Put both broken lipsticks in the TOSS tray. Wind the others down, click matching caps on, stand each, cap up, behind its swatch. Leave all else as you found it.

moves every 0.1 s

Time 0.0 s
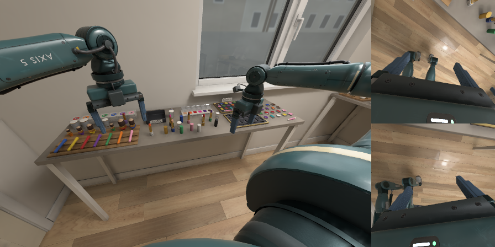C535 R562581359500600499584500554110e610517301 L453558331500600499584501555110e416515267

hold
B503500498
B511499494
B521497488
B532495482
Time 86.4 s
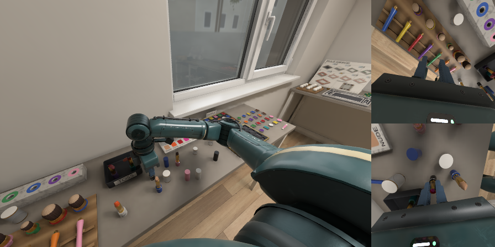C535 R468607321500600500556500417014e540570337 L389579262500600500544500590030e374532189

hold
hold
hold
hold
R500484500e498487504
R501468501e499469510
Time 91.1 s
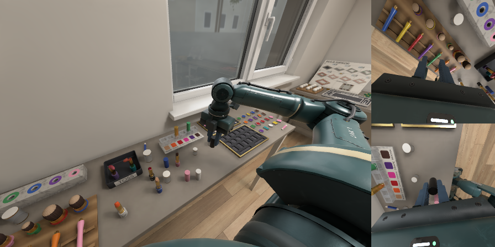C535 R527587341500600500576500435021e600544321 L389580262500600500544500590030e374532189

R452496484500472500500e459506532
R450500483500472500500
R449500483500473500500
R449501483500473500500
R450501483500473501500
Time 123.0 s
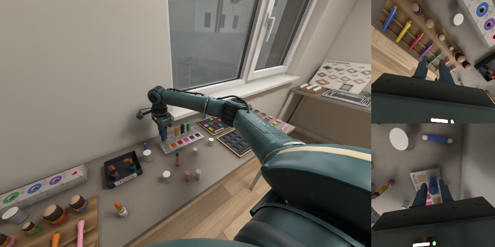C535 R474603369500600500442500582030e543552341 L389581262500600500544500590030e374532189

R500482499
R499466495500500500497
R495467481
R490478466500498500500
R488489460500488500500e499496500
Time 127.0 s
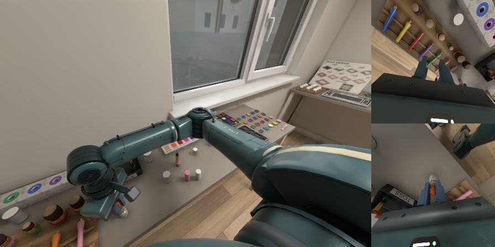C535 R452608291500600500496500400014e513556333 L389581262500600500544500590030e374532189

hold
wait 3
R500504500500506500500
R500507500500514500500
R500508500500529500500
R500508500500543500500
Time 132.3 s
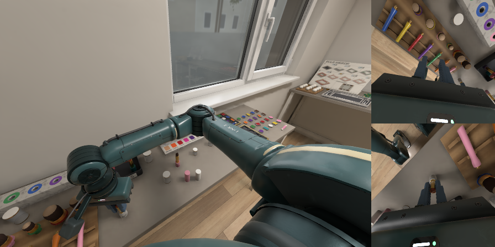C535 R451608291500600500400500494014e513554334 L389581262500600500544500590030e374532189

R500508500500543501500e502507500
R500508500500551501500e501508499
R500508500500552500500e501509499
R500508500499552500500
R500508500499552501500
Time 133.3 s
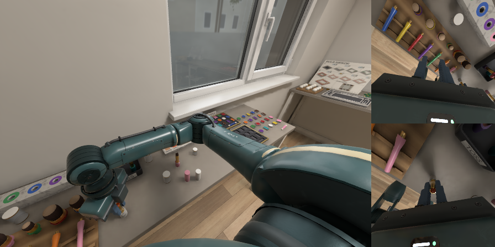C535 R451608291500600500520500598014e513561332 L389581262500600500544500590030e374532189

R500508501500553500500
R500508500500553500500
R500508501500552500500
R500508500500552501500e502502500
R500508500500552501500e502497502
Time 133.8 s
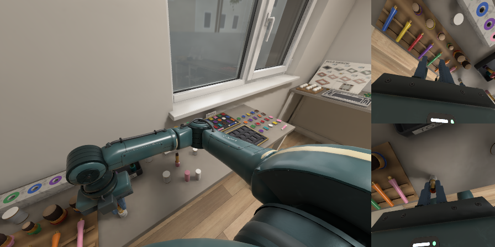C535 R451608291500600500592500539014e513565331 L389581262500600500544500590030e374532189

R500508501499552500500
R501508500499552500500
R501507500499552500500
R501507500499549501500
R500507499500531501500
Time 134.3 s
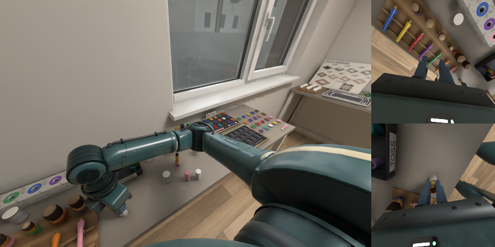C535 R451608291500600500586500449014e514569330 L389581262500600500544500590030e374532189

R500507499500512500500
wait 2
R500504499
R500501499
hold
R500500500500500500512
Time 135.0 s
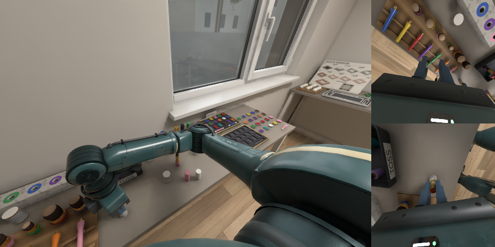C535 R451608291500600500580500441014e514569329 L389581262500600500544500590030e374532189

hold
R500499500
hold
hold
hold
hold
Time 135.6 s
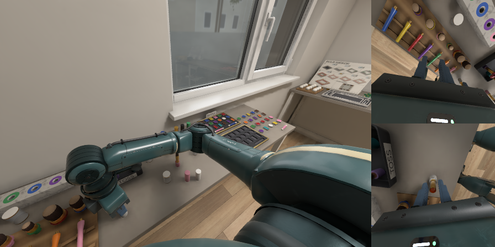C535 R451608291500600500580500441026e513569329 L389581262500600500544500590030e374532189

hold
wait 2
R501484500500495500500e499478508
R504469502500488500509e500459514
R517469508500482500500e513455518
R531478515500477500500e530469519
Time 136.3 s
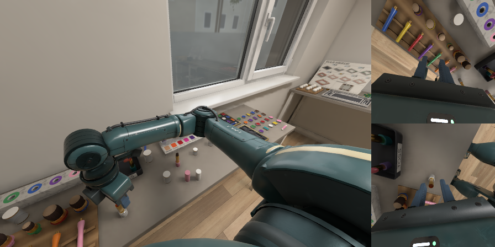C535 R456597293500600501591500458035e515556334 L389581262500600500544500590030e374532189

R540489520500474500500
R544497522500474499500
R545502522500474499500
R545502522500474499500
R545502522500474499500
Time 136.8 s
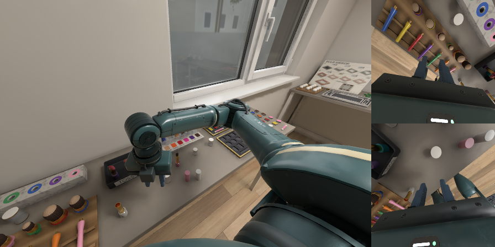C535 R478596304499600500600501501035e542553341 L389581262500600500544500590030e374532189

R545502522500474499500
R544502522500474499500
R544502522501474499500
R545502522501474499500
R544503521500473499500
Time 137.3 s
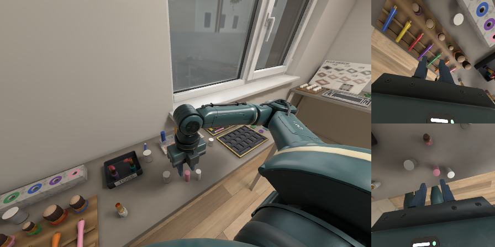C535 R502597316500600500588500547035e574551336 L389581262500600500544500590030e374532189

R537505518500473499500
R529508514500476499500
R516506508500485499500
hold
hold
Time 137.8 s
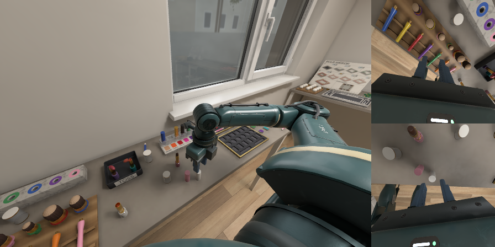C535 R515599322500600500567500574035e589549329 L389581262500600500544500590030e374532189

hold
R498514500
R497527500
R498531500
R499527500e499505500
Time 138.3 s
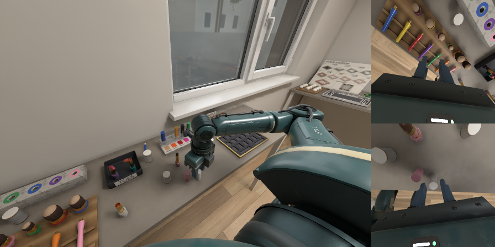C535 R514610321500600500568500574035e588552329 L389581262500600500544500590030e374532189

R500518500
R499508500
hold
R500500500
R500499500500499500465
hold
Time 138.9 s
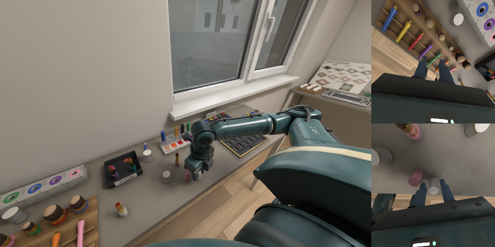C535 R514613321500600500568500574035e588553329 L389581262500600500544500590030e374532189

R500500500
hold
hold
hold
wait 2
R500482500
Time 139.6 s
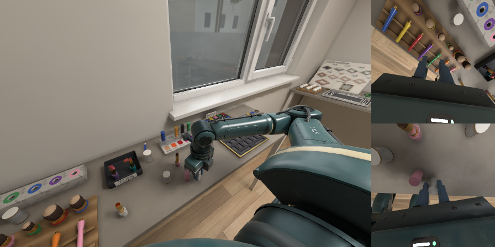C535 R514612321500600500567500574021e588553329 L389581262500600500544500590030e374532189

R500464500
R496454497
R489455494500500500500
R474468487
R459485480
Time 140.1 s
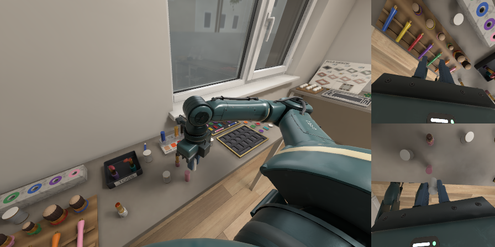C535 R506592318500600500567500574021e581548334 L389581262500600500544500590030e374532189

R452496477500499500500e438502523
R451500476e437501517
R451501476
R451501476
R451501476500499501500
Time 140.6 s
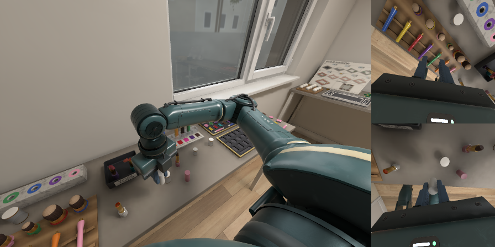C535 R479592305501600500566499575021e546549342 L389581262500600500544500590030e374532189

R451501476
R451501476
R452501476499499501500
R458501479
R466501483
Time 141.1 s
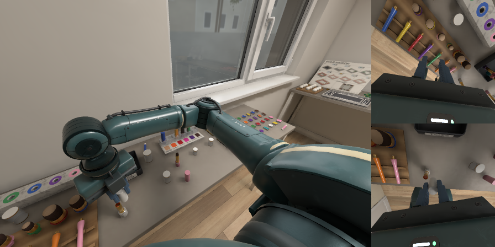C535 R457592293500600500565500576021e517549336 L389581262500600500544500590030e374532189

R480501491
R493500497
hold
hold
hold
R500502500
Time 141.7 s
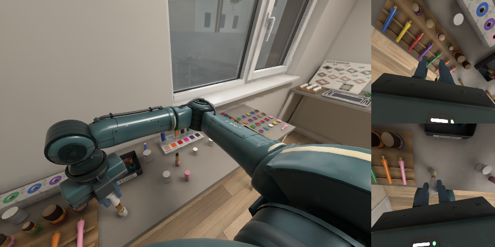C535 R451592291500600500565500576021e512549334 L389581262500600500544500590030e374532189

R501504500
R501505500
R500505500
R500505500
R500505500
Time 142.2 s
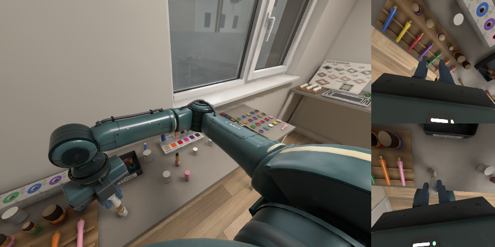C535 R451595291500600500565500576021e512550334 L389581262500600500544500590030e374532189

R500505500
R500505500
R500503500
R500501500
hold
hold
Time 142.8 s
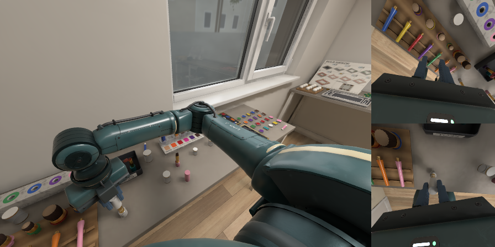C535 R451597291500600500565500576021e513551334 L389581262500600500544500590030e374532189

R500507500
R500515500
R500518500e501507499
R500518500e502505500
R500514500
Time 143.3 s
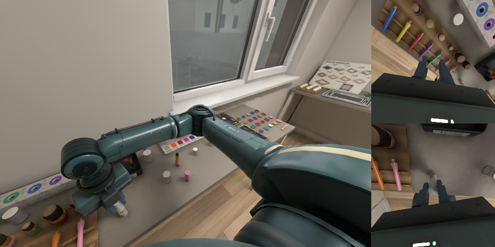C535 R452604291500600500565500576021e513554333 L389581262500600500544500590030e374532189

R500512500
R500509500
R500508500
R500508500
hold
R500508500
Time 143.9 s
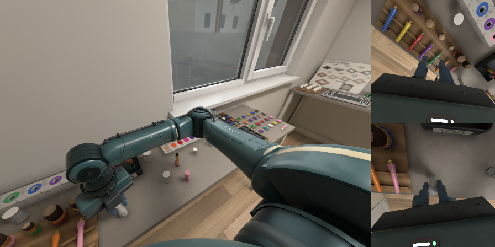C535 R451607291499600500565500576021e513556334 L389581262500600500544500590030e374532189

hold
R500506500
R500492500
R500474500500499499500
R500457500500494500500
R501451501500488500500e497469502
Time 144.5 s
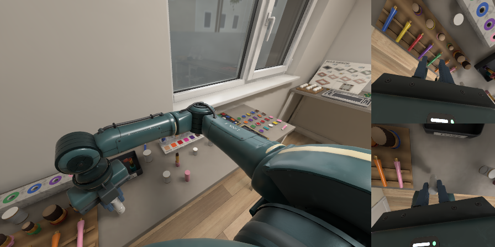C535 R451596291500600500562500578021e513551334 L389581262500600500544500590030e374532189

R504452508500482500500e503461505
R507458517500479499500e512465506
R511474530500478499500e523474509
R515490542501477499500e533486512
R517498548500477500500e537495512
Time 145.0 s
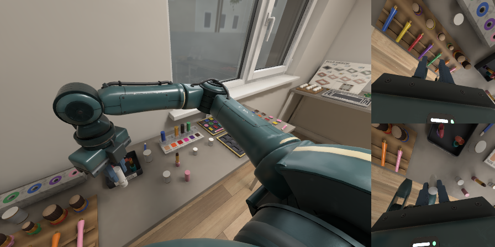C535 R456579303500600500529500596021e522536338 L389581262500600500544500590030e374532189

R517500548500477500500
R517501548501477500500
R517501547501477500500
R517501547501477499500
R517500548501477499500
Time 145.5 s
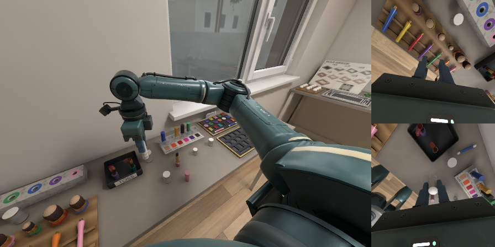C535 R464579327500600500491500600021e538538342 L389581262500600500544500590030e374532189

R517500548500477500500
R517500548500477500500
R517501548501477500500
R517501547501478500500e512497500
R517500547501484500500
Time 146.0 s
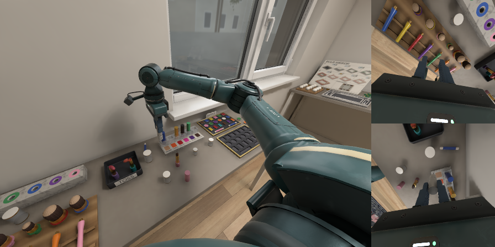C535 R474580353500600500450500587021e548538342 L389581262500600500544500590030e374532189

R516502546501490500500
R513515539
R510528531
R506534518
R502531506500500500500
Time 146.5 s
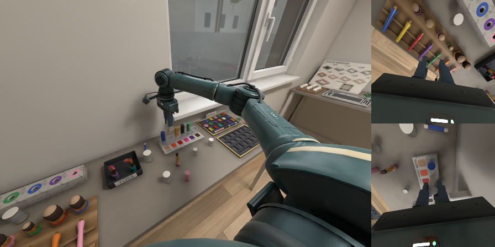C535 R481590374500600500440500580021e549542342 L389581262500600500544500590030e374532189

R500519500
hold
hold
hold
R500505500
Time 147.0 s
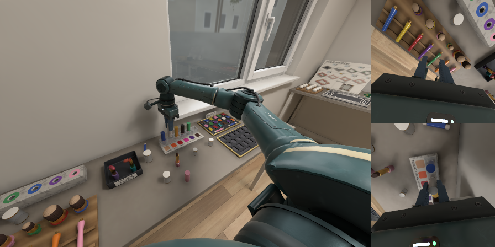C535 R481595374500600500440500580021e549545342 L389581262500600500544500590030e374532189

R499511500
R499516500
R499517500
R500515499
R500512500
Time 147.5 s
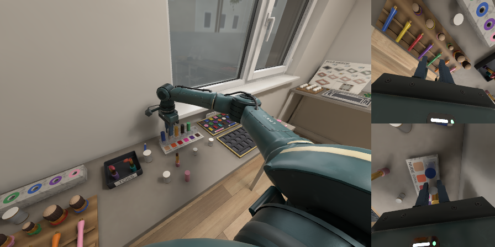C535 R481603374500600500440500580021e549548342 L389581262500600500544500590030e374532189

R500508500e498499501
R500505500
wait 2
R500503500
R500501500
hold
R500500500500500500510
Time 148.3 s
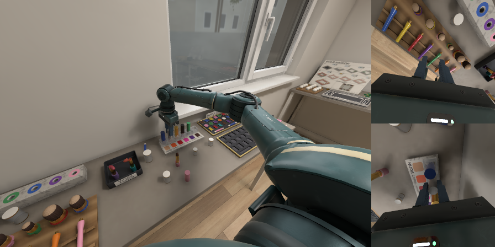C535 R481603374500600500440500580021e549547342 L389581262500600500544500590030e374532189

hold
hold
hold
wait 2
R501484499
R502469496500500500497
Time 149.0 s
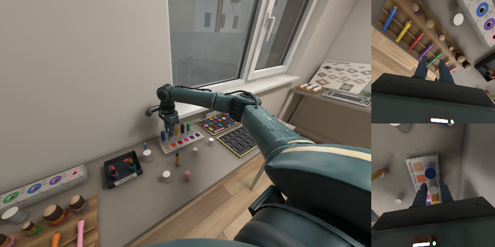C535 R481601374500600500440500580031e550546342 L389581262500600500544500590030e374532189

R505469483
R509479469500497499500
R511490466500485499500
R510498469500472500500
R509503471500465500500
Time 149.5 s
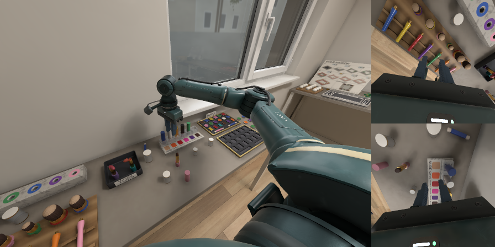C535 R485591360500600501424499565028e558544341 L389581262500600500544500590030e374532189

R508504472500464499500e512499498
R508503472500464499500e511497498
R509503472499464499500
R509503473499464499500
R508503475500464500500
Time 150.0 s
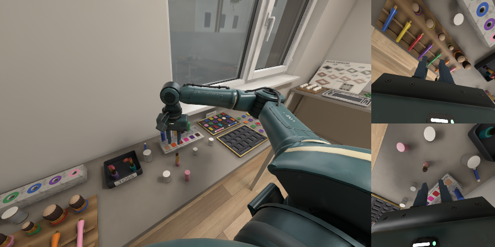C535 R490592346500600500400500510028e565543340 L389580262500600500544500590030e374532189

R506503479500464500500
R505502484500467500500
R503501491500480499500
R501500497500493500500
hold
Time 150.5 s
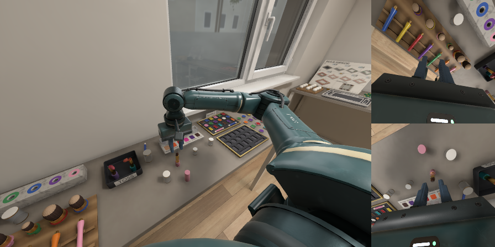C535 R492593338500600501409500459028e567544339 L389580262500600500544500590030e374532189

hold
R500515500
R501529500
R501533500
R500529500e500508499
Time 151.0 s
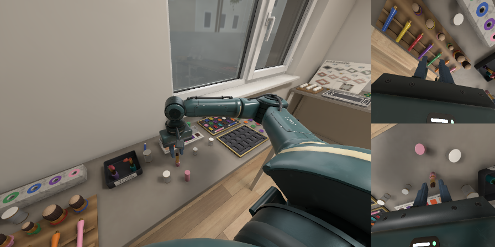C535 R493603338500600500409500459028e568548339 L389580262500600500544500590030e374532189

R500518500
R500508500
R500502500500500500500
hold
R500500500500500500473
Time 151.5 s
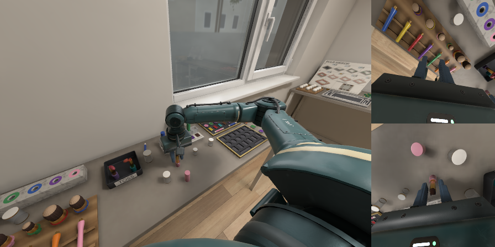C535 R493608338500600500409500459028e568550339 L389581262500600500544500590030e374532189

hold
hold
hold
hold
hold
R500504500500505500500
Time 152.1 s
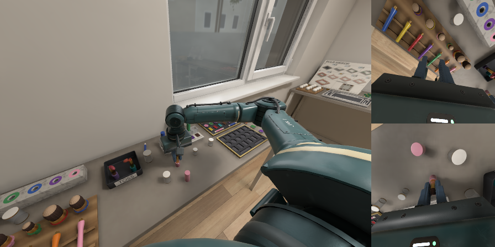C535 R493608338500600500409500459014e568550339 L389581262500600500544500590030e374532189

R500507500500514500500
R500508500499529500500
R500508500499543500500
R500508500499550501500
R500508500499552501500e502504499
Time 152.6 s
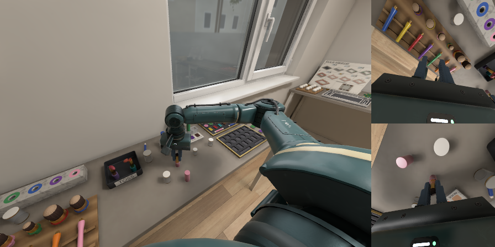C535 R492609338500600501400500507014e567552339 L389581262500600500544500590030e374532189

R500508500499552501500e501504499
R500508500499552501500e500505499
R500508500499552501500e502506499
R500508500499552501500e501506499
R500508500500552501500e501505499
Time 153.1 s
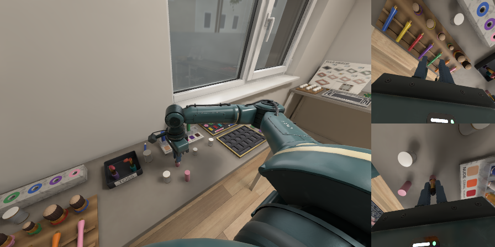C535 R492608338500600500457500590014e567553339 L389581262500600500544500590030e374532189

R500508500500552501500e501504499
R500508500500552501500
R500508500500552501500
R500508500500552501500
R501508500499552501500
